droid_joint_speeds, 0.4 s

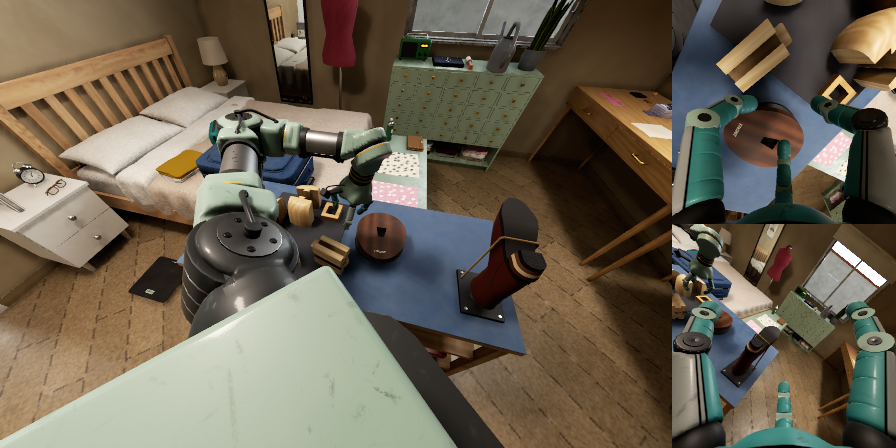R joints 37 58 -12 125 -85 52 -127, 461 -170 489, 43 90 -7, 90 -43 6, 142, tips 0 -82 147, 71 41 147, -71 41 147. L joints 62 78 -69 121 -145 123 110, 344 445 194, -9 18 -98, -34 92 20, 69, tips 0 42 146, 37 -21 147, -37 -21 146. Torso joints 434. Base. Head 58 49. Camera 66 66 687, 35 56 -76, 85 -53 0

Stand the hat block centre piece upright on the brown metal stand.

[0.00, 0.00, 0.00, 0.00, 0.00, 0.00, 0.00, 0.00, 0.000, 0.000, 0.000, 0.000, 0.000, 0.000, 0.000, 0.000, 0.000, 0.33, -0.30, -0.71, 0.40, -0.36, 0.38, -1.09, 0.51, 0.000, 0.000, 0.000, 0.000, 0.000, 0.000, 0.000, 0.000, 0.000, 0.000, 0.000, 0.000, 0.000, 0.00, 0.00]
